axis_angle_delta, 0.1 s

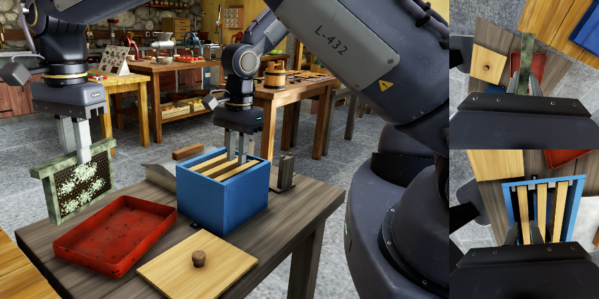R 433 -98 164, 0 1 -100, 94 -35 0, 24. L 622 187 246, 0 0 -100, 100 -2 0, 19. Base. Camera 213 568 452, 33 -87 -36, -93 -36 2

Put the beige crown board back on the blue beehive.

right position: 0.0 4.1 1.7; rotation: -0.79 0.55 0.28 0.2; gripper: 4.2
left position: 0.0 0.0 0.0; gripper: 0.0
base: 0.0 0.0 0.0
